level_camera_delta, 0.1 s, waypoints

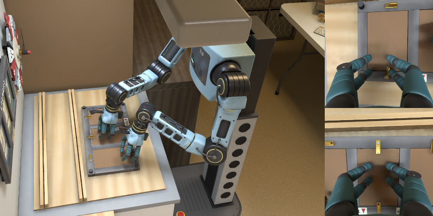R -179 1189 1200, -25 97 -6, -22 0 98, 29, tips 19 -23 131, 19 23 131, -19 23 130, -19 -24 130. L -71 1184 1071, -32 94 -14, -21 8 97, 30, tips 19 23 131, 19 -23 131, -19 -23 131, -19 31 131. Base. Camera 1233, 4 65 76, 100 -6 0

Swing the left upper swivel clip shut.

R500514501499501499501t500499500i500500500m500499501r500500501 L496504480498499500500i500499499m500500500r500491500 B500500500
